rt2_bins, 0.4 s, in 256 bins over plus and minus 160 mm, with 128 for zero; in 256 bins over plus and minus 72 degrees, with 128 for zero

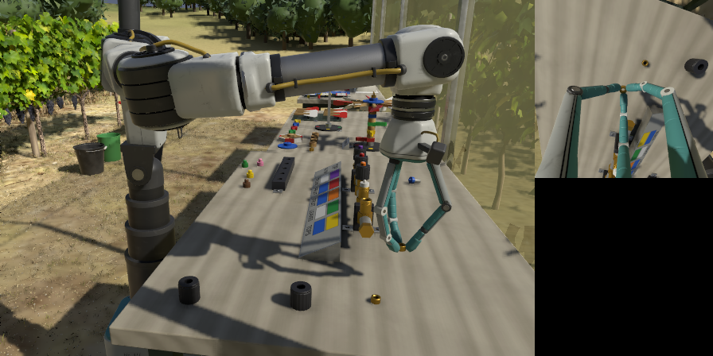R 552 -553 75, 1 -1 -100, -90 43 -1, 11, tips 0 -14 198, 10 6 198, -9 5 198. Base. Camera 328 -1156 387, 2 95 -31, 100 -2 0

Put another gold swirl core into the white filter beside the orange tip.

0 129 196 149 128 128 151 255 128 128 128 128 128 128 128 128 128 128 128 128
